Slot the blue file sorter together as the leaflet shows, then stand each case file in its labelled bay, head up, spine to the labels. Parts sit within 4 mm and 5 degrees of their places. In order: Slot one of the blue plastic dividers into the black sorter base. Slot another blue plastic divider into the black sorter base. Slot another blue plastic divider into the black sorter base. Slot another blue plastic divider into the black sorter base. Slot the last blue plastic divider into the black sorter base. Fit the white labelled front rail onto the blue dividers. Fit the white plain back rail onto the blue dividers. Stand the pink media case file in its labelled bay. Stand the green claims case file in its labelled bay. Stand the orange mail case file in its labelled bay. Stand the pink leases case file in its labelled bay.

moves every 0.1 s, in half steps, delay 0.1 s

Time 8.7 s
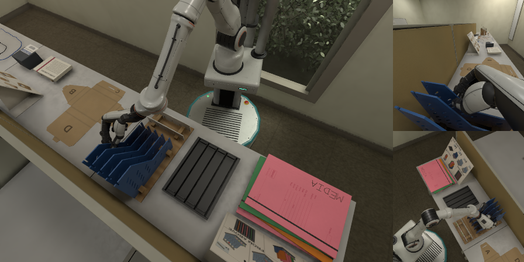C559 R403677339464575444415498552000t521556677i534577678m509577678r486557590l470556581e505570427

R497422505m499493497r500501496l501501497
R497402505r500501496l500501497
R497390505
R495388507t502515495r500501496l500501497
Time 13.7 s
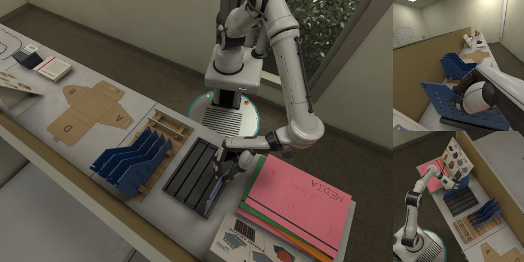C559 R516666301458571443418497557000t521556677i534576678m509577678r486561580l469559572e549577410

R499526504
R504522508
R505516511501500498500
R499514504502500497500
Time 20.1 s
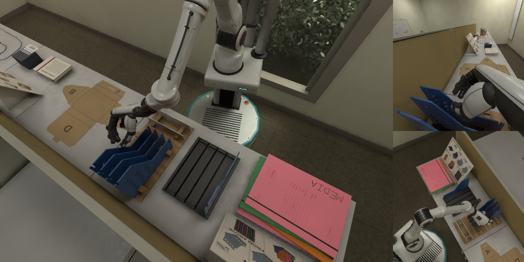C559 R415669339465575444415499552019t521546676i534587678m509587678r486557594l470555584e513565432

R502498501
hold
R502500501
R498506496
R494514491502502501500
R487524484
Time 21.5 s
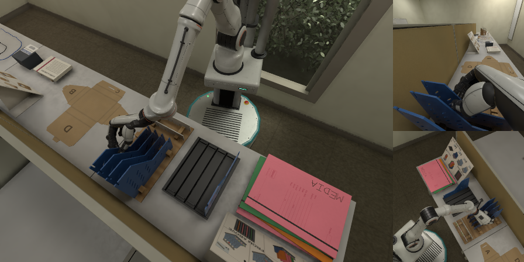C559 R412677333464575444415498553004t522554676i533580678m509579678r486557594l470555584e508570424

Rt500504500i500495500m500499500
R502496501t500499500i500495500m500501500
R502488501t500504499i500499500m500498499r500500499
R500472503t501510497i499497498m499495498r500501497l500501497
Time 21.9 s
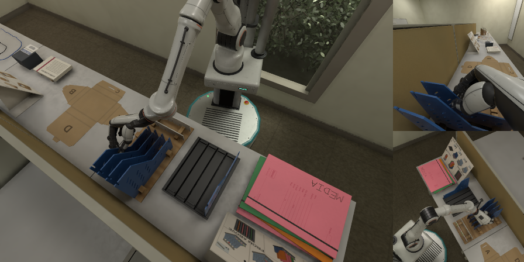C559 R412677333464575445415498553002t522553677i534576679m509578678r486557594l470555584e509570425

R498446503t501516495i498496497m499492497r500500496l501501496
R498422503i498495497r500500496
R498402503t502514495i499493498m500492497r500500496l501501496
R498390503r500500496
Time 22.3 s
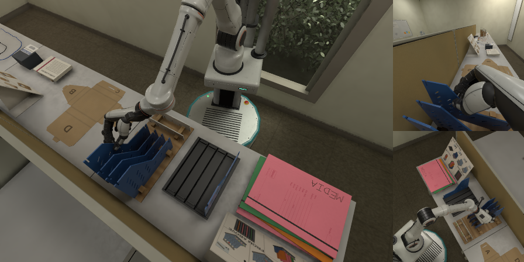C559 R411665334464575444415498553000t521556676i533577678m509577678r486557590l470556581e511567429

R497386505r500500496l501501497
R497388505r500501496l500501497
R498386503
R500386503r500501496l500501497
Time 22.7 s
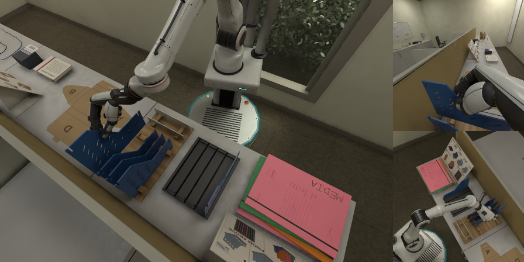C559 R410641334464575445415498553000t521556676i534576678m509576678r486557585l470558576e516562437

R512390504
R530394502499500502500r499501497l500501497
R559410500498500503500
R583434497496502502500
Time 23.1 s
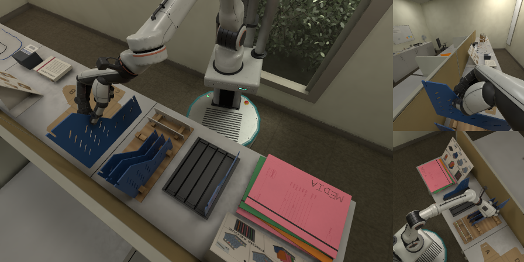C559 R415618334463574444415498553000t521556676i534576678m509576678r486558581l469559573e520560443

R601462496496502502500r500502499l500501499
R609484494498502503500
R612498494499502502500
R613504492497502500500t502514495r499502499
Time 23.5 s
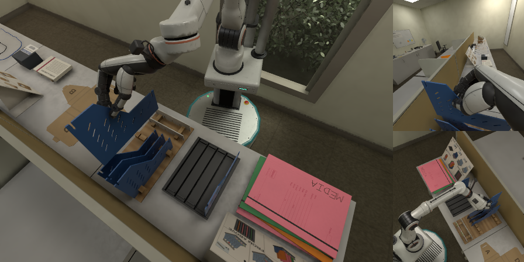C559 R437611333461573444416497554000t521556676i534576678m509576678r486560580l469560572e528557450

R612510491497502500500
R608520486497502500500
R603536480
R595550474500500500500
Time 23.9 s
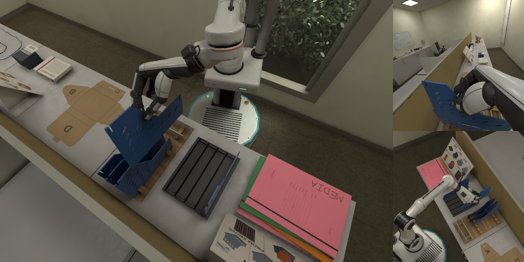C559 R461613331458571443417497556000t521556676i534576678m509576678r485561579l469560572e532556453

R585564470
R579574465
R568582463
R564582462
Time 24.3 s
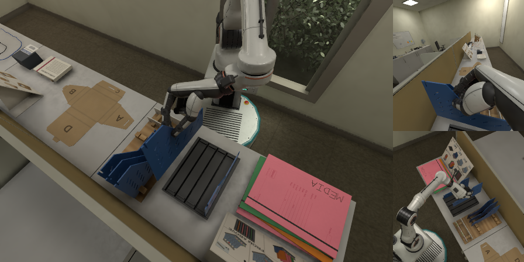C559 R479627324458571443418496557000t521556676i534576678m509576678r485561579l469560572e535558446

R564584462
R563582463
R563582463
R561580462t503514496m499493496
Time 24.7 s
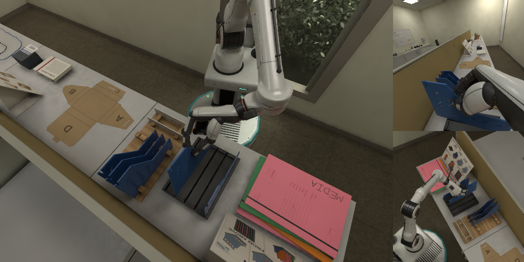C559 R492646315457571443418496557000t521556676i534576678m509576678r485561579l469560572e538562432

R555572468
R546558474
R533540482
R519524491
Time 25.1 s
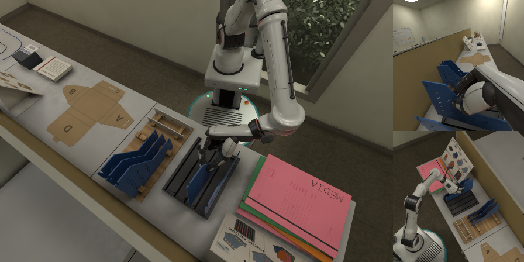C559 R504661308457571443418496557000t522556677i534576678m509576678r485561579l469560572e543570419

R507508497
R502500501
hold
hold
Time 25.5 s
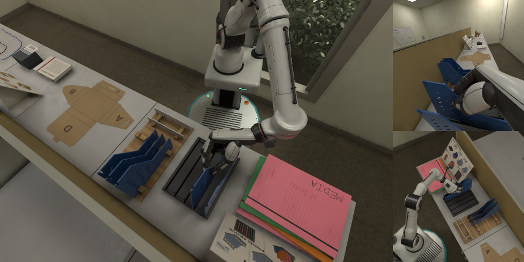C559 R506663307458571443417497556000t522556677i534576678m509576678r485561579l469560572e545571417

hold
hold
R497496505
hold
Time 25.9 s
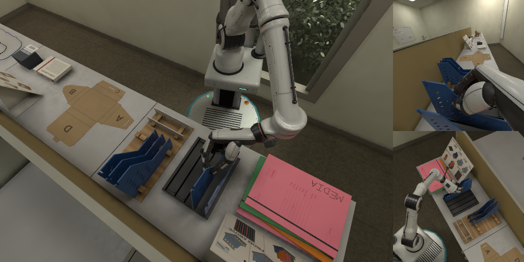C559 R506663307458571443417497556000t522556677i534576678m509576678r485561579l469560572e545571417

hold
R499498502
hold
hold
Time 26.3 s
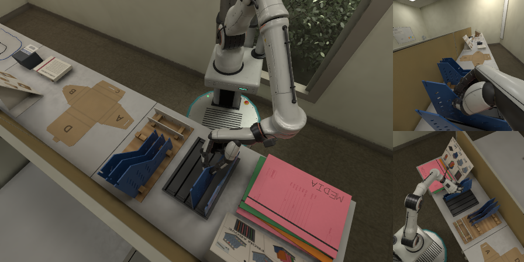C559 R505663307458571443417497556000t522556677i534576678m509576678r485561579l469560572e544571417

R499504502502500501500
R500512503503498502500
R500520503503496502500
R500524503503496502500
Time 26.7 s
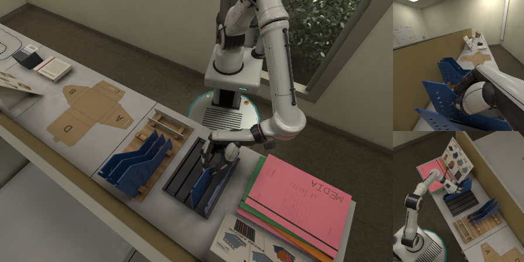C559 R506665307458571444417495555000t522556677i534576678m509576678r485561579l469560572e545572416

R500526503
R501526506i498493497
R501520508501500498500
R503516510
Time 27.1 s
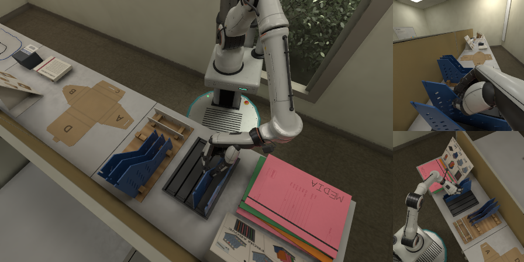C559 R506671308458572444416493554000t522556677i534576678m509576678r485561579l469560572e545573414

R499514502502500497500
R493516493506500495500
R488514489508500496500
R491512491505500496500
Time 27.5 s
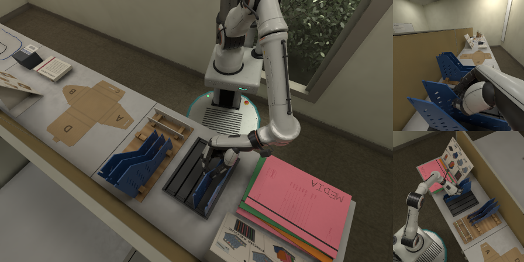C559 R506675307460575447416494554000t522556677i534576678m509576678r485561579l469560572e545575412

R495506497502500497500
R497500500
hold
hold
Rt502507498i499496499m500497499
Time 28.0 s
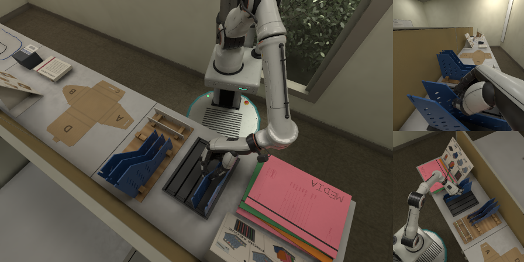C559 R505677306461576448416494554000t522556677i534576678m509576678r485561579l469560572e545576410

Rt500501500i500499500m500499500
Rt500499500i500501500m500501500
Rt500498500i500502500m500502500
Rt500498499i500502499m500502499
Rt500498500i500503500m500503500
Rt500493500i500508500m500508500r500497504l501498504
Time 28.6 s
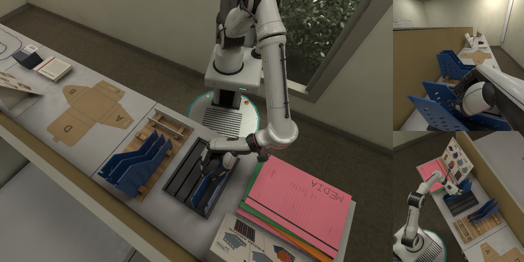C559 R505677306461576448416494554004t521553677i534579678m509578678r485561579l469560572e545576410

Rm500508500r501496505l500499505
Rr500497510l500498505
Rr500499507l501498507
Rr500499505l501498506
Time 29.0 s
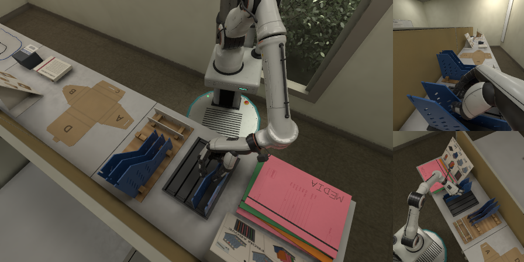C559 R505677306461576448416494554018t521547677i534586678m509586678r486557587l468558577e545576410

Rr500500503l501500504
Rr500500503l500500502
Rr500500503l501500502
hold
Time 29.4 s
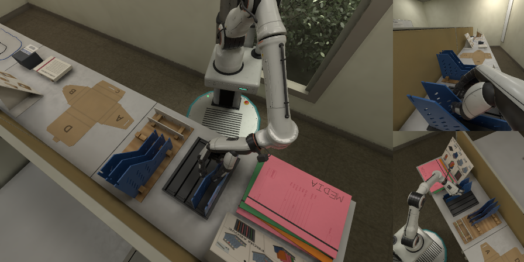C559 R505677306461576448416494554019t521546677i534586678m509587678r486557592l469557583e545576410

Rl501499501
Rr500500501
hold
R503494507
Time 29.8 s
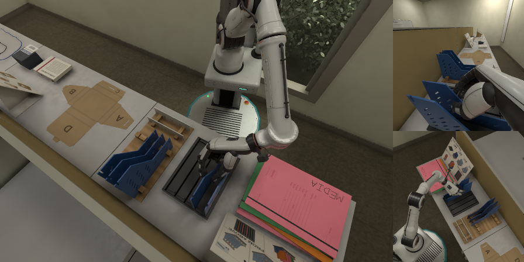C559 R505677306461576448416494554019t521546677i534586678m509587678r486557594l470556584e545576410

R506484512
R514468522
R520452534
R498446545
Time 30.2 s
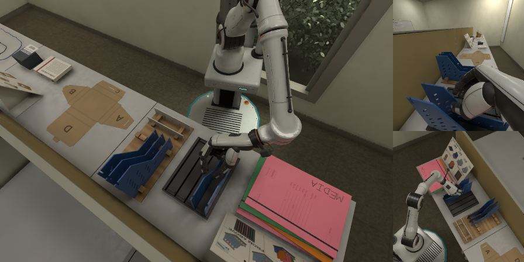C559 R507672309461576448416494554019t521546677i534586678m509587678r486557594l470556584e545574413

R460448553
R423464551
R404482542500500500500
R397494535
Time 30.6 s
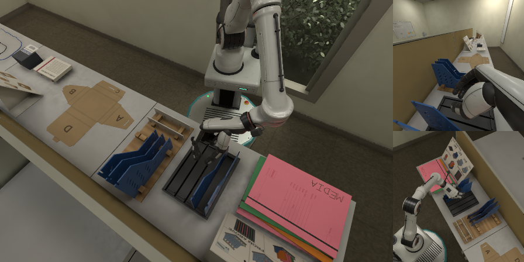C559 R497663319462576448416494553019t521546677i534586678m509587678r486557594l470556584e541566425

R398496533
R396496532
R395498531497500500500
R395500531
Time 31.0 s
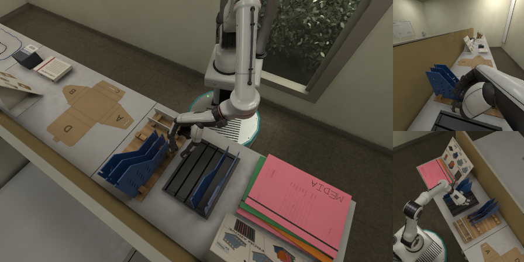C559 R475663326462576447415495553019t521546677i534586678m509587678r486557594l470556584e534563431

R395500531
R397500528
R395502526499502502500
R394506525497500500500
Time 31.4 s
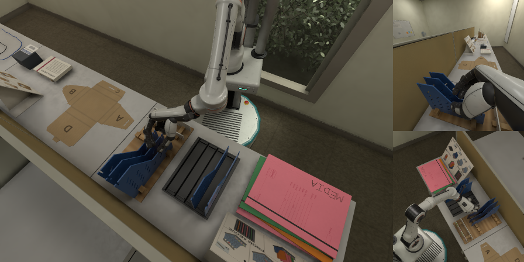C559 R452663331463576446415496553019t521546677i534586678m509587678r486557594l470556584e528561434

R393510522
R405514516497500500500
R418518508
R443518501497502500500
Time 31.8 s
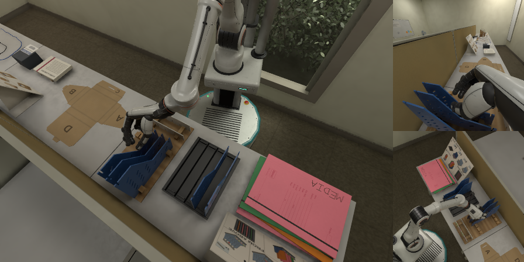C559 R431666334465575445414498552019t521546677i534586678m509587678r486557594l470556584e520563434

R468518497
R487510494
hold
R500498500499500502500
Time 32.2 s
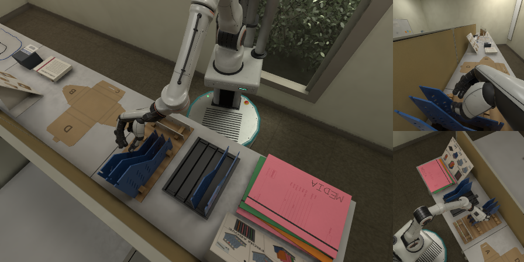C559 R424670333464575444415498552019t521546677i534586678m509587678r486557594l470556584e516565430

hold
R500498503
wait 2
R502498501
R504498501
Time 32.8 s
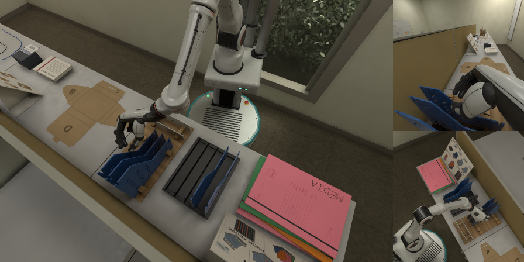C559 R424670334464575444415498552019t521546677i534586678m509587678r486557594l470556584e516565430

hold
hold
hold
R498504496
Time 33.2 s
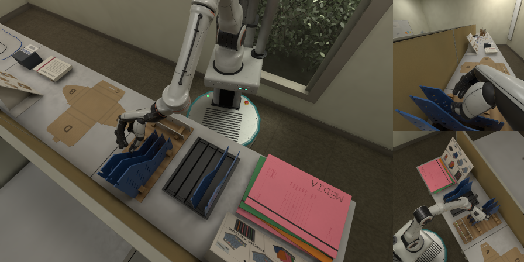C559 R425670333464575444415498552019t521546677i534586678m509587678r486557594l470556584e516565430

R493514490
R488524482
R486528478t500503500i500497500m500497500
R488524482t500506500i500495500m500495500
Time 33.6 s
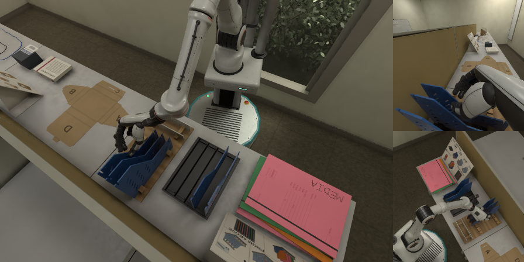C559 R423674330464575444415498552019t521546677i534586678m509587678r486557594l470556584e514567427

R491516489i500495500
R496508495t500505500i500495500m500495500
Rt500505500i500495500m500495500
Rt500505500i500495500m500495500
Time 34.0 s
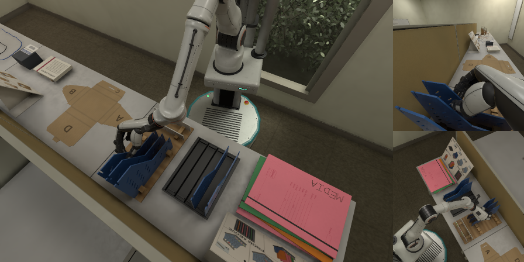C559 R421677327464575444415498552006t522553677i534580678m509581678r486557594l470556584e512570423

Rt500505500i500494500m500495500
Rt500501499i500499499m500499499
Rt500506497i499497498m499497498r500501498l500500499
R502498501t501512495i498495497m499495497r500500496l500500496
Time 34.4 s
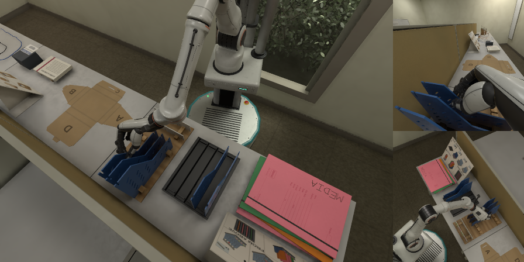C559 R421677328464575444415498552001t522555677i534577678m509578678r486557594l470556584e512570423

R500486503t501514495i498493497m499494497r500500496l501501496
R499472504t501513496i498493498r500500496l501501496
R499448504r500500496l501501496
R498426503i499494498r500500496
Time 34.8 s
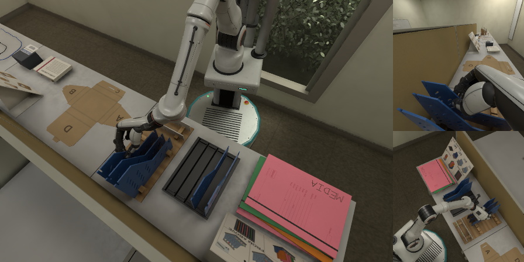C559 R421674328464575444415498552000t521556676i533577678m509577677r486557589l470557580e513570424

R498406503r500501496l500501497
R497396505r500501496l500501497
R497390505
R497392505r500501496l500501497
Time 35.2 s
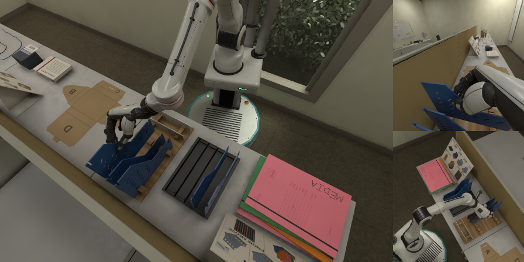C559 R420653328464574444415498552000t521557676i534577678m509577677r486558584l470558576e516565432

R495390504
R498388503
R507390505r499502498l500501499
R521396505
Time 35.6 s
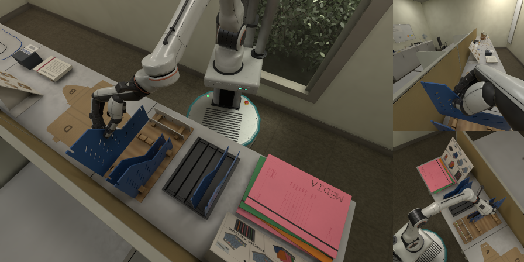C559 R420630329464575444415498552000t521557676i534577678m509577678r486558581l469559573e520561439

R549408507499502502500
R573428508498502503500
R594454505498502503500
R606478506498502503500
